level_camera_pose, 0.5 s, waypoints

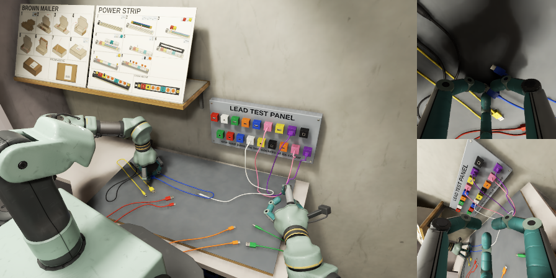R 187 614 596, 4 13 99, 0 99 -13, 20, tips 0 -18 133, 16 9 132, -16 10 133. L -287 780 890, 0 100 -1, 89 0 46, 14, tips 0 16 132, 10 -6 130, -14 -9 132. Base. Camera 799, -3 56 83, 100 6 0
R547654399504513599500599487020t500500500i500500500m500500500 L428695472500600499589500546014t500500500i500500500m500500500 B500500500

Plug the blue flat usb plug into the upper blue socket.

Rt500498500 L431683452502600498595499531000t500495497i499500500m506505496
